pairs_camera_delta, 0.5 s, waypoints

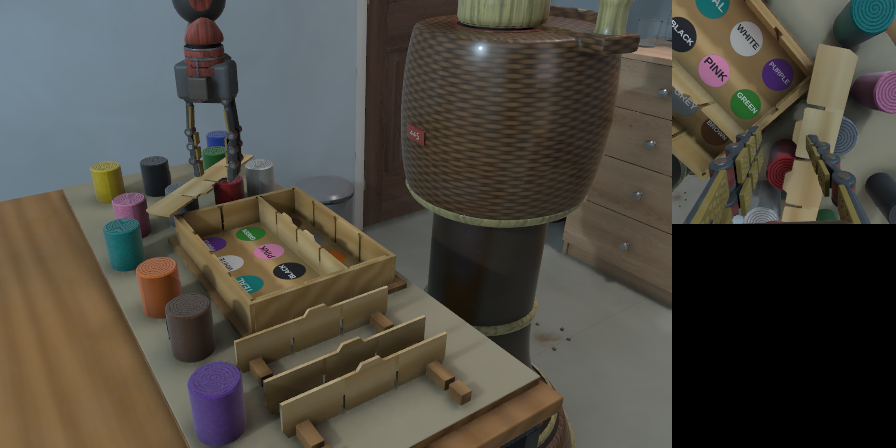R -212 -103 1007, 0 89 45, -99 -6 11, 50. Base. Camera 1257, 0 -89 -45

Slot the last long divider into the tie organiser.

position x=-1 y=+0 z=+0 rotation rx=+0.1 ry=-50.8 rz=-25.0 | base forward=+0 left=+0 turn_left=+0.0
